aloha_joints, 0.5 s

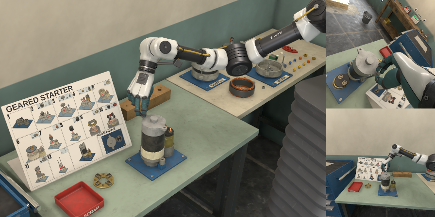R joints 35 33 73 56 -85 -47, 553 -407 205, 0 -1 -100, 76 65 0, 13, tips 16 34 124, 24 61 125, 6 62 126, -10 41 57, -22 41 52. Torso joints 449. Base. Camera 1203 754 1107, -44 -70 -56, -86 50 5
[0.612, 0.574, 1.267, 0.972, -1.481, -0.825, 0.13, 0.016, 0.034, 0.124, 0.024, 0.061, 0.125, 0.006, 0.062, 0.126, -0.010, 0.041, 0.057, -0.022, 0.041, 0.052, 0.449, 0.000, 0.000, 0.000]

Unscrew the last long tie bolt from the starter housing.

[0.429, 0.405, 1.553, 0.231, -1.361, 0.260, 0.15, 0.015, 0.032, 0.125, 0.024, 0.061, 0.126, 0.006, 0.062, 0.126, -0.010, 0.041, 0.064, -0.021, 0.039, 0.058, 0.449, 0.000, 0.000, 0.000]
